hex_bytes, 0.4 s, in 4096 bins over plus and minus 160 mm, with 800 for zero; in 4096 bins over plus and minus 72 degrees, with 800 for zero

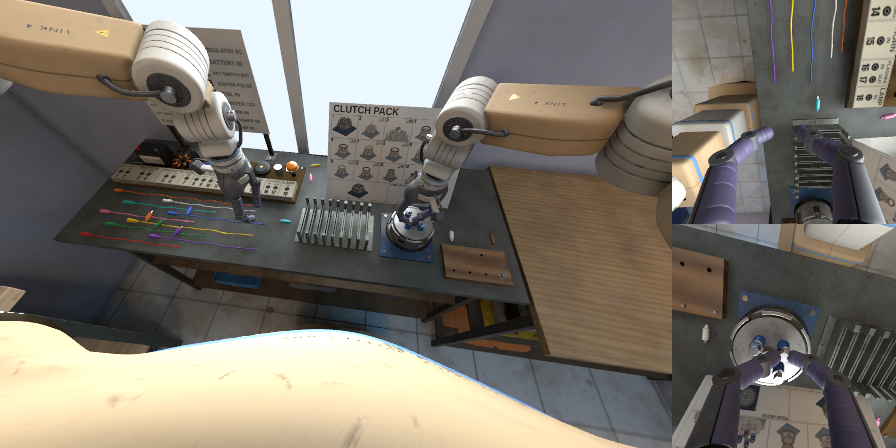R 201 500 331, -1 100 0, -100 -1 -3, 5, tips 0 -11 145, 0 11 146. L -196 434 315, 0 100 0, 14 0 99, 23, tips 0 20 146, 0 -20 147. Base. Head 8 57. Camera 1426, 0 84 54, 100 0 0

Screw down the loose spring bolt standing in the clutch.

7FF7FB8018067F6D9BFFF800800800800800800800800800800800800D04800800800800800800800800800800800
